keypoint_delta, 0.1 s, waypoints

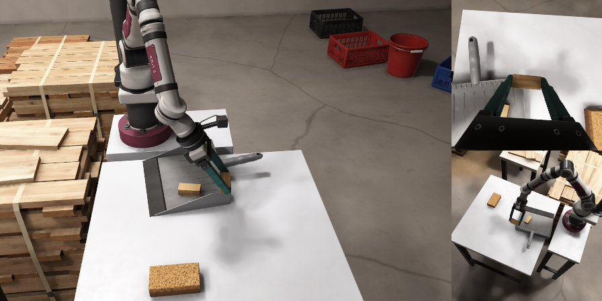R 0 706 823, 50 87 1, 4 -1 -100, 59. Camera 801, 0 60 80, 100 0 0

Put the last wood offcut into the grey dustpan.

R448512574481500516514498541
